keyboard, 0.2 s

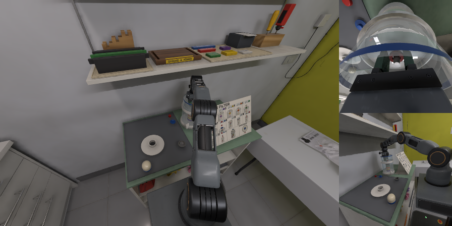R 178 543 697, 0 100 -1, 94 0 33, 34. Base. Camera 744, 0 68 73, 100 0 0

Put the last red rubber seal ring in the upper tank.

> z11
